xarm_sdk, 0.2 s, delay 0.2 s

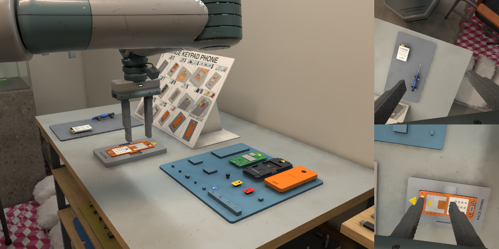R 524 -244 57, 0 0 -100, -89 46 0, 52. L 612 167 259, 0 0 -100, 0 100 0, 128. Base. Camera -183 -810 402, 82 47 -33, 50 -87 0
right.set_servo_cartesian([524.0, -244.4, 57.5, -180.0, 0.0, -117.4])
right.set_gripper_position(343)
left.set_servo_cartesian([612.3, 167.1, 258.5, 179.9, -0.1, -179.9])
left.set_gripper_position(850)
base.move(0.0, 0.0, 0.0)

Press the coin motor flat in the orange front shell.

right.set_servo_cartesian([504.5, -237.2, 52.6, -179.9, 0.0, -117.4])
left.set_servo_cartesian([612.0, 167.0, 258.7, 180.0, 0.0, -179.9])
